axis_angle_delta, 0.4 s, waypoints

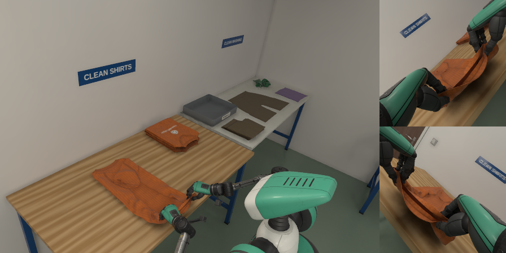R 540 -90 893, 43 18 -88, 82 34 47, 0, tips 16 38 125, 21 52 126, 3 51 128, -12 47 122, -28 49 110. L 535 80 893, 42 -16 -89, -82 34 -45, 0, tips 15 -35 125, 21 -51 126, 6 -50 127, -13 -47 122, -28 -49 110. Base. Camera -21 806 1964, 49 -71 -51, -77 -62 11

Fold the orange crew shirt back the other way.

right position: -1.7 -0.1 -3.3; rotation: 0.35 -0.93 -0.15 10.4; thumb: 0.3 3.4 -1.6; index: -0.2 -1.9 -0.9; middle: 0.2 -1.3 -0.7; ring: 0.0 0.0 0.0; little: 0.0 0.0 0.0
left position: -1.8 -0.1 -3.4; rotation: -0.37 -0.93 0.03 10.3; thumb: 0.4 -3.5 -1.7; index: -0.2 2.0 -0.9; middle: -0.2 1.1 -0.6; ring: 0.0 0.0 0.0; little: 0.0 0.0 0.0
